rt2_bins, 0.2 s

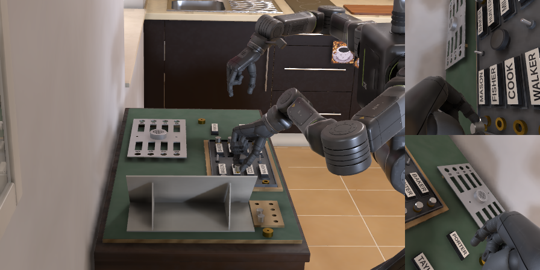R 408 -298 144, 0 0 -100, 90 43 1, 35, tips 15 12 125, 15 81 126, 6 44 74, -10 40 66, -21 39 59. L 441 124 74, 39 31 -87, -61 79 1, 4, tips 15 -33 124, 16 -59 126, 6 -45 64, -10 -41 57, -22 -42 51. Base. Camera 607 1761 804, -4 -93 -37, -100 3 3

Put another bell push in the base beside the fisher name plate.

0 128 128 128 128 128 128 163 128 128 128 128 128 128 128 128 128 128 128 128 128 128 128 128 127 118 129 127 130 255 128 128 128 128 128 128 128 128 128 128 128 128 128 128 128 128 128 128
